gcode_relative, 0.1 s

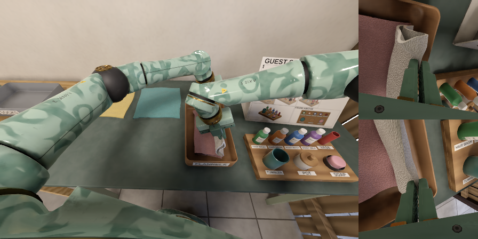R 426 -73 942, 10 -46 -88, 19 -86 47, 4. L 597 -37 943, 10 -46 -88, 18 -86 47, 4. Base. Head 14 52. Camera 144 18 1355, 60 15 -78, 25 -97 0

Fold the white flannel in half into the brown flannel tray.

T1 G91 G1 X-1.6 Y5.5 Z-6.5 A0.0 B0.0 C0.0 S1.8
T2 G91 G1 X-1.2 Y5.3 Z-6.8 A0.0 B0.0 C0.0 S1.7
